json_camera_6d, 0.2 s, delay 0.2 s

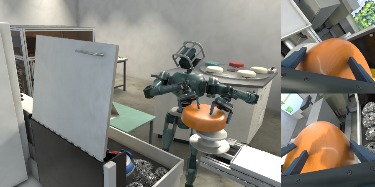R 330 105 1437, -2 80 -60, -87 28 40, 110. L 494 148 1339, -42 80 -43, -88 -48 -4, 110. Base. Camera 1747, 3 -95 -32
{"right": {"position": [0.330, 0.105, 1.437], "rotation": [-0.485, -0.537, -0.690, -0.874, 0.276, 0.400], "gripper": 0.110}, "left": {"position": [0.494, 0.148, 1.339], "rotation": [0.237, -0.363, -0.901, -0.876, -0.482, -0.036], "gripper": 0.110}, "base": [0.000, 0.000, 0.000]}

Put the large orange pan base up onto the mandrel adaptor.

{"right": {"position": [0.341, 0.101, 1.436], "rotation": [-0.487, -0.534, -0.692, -0.873, 0.317, 0.370], "gripper": 0.110}, "left": {"position": [0.483, 0.142, 1.344], "rotation": [0.242, -0.347, -0.906, -0.857, -0.515, -0.032], "gripper": 0.110}, "base": [0.006, -0.001, -0.018]}
